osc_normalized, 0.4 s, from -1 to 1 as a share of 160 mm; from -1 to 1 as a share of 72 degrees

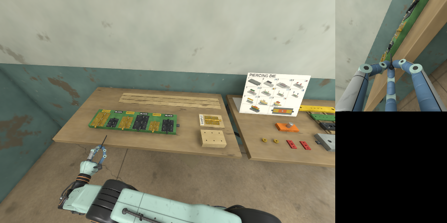R 462 516 879, 95 -31 1, 1 1 -100, 6, tips 0 -11 146, 11 6 146, -9 5 146. Base. Head -12 46. Camera 51 194 1538, 68 -14 -72, -20 -98 0

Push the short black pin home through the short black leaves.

[0.051, -0.013, 0.009, 0.000, 0.000, 0.000, 0.82, 0.000, 0.000, 0.000, 0.000, 0.000, 0.000, 0.000, 0.000, 0.000, 0.000, 0.000, 0.000, 0.000, 0.000]
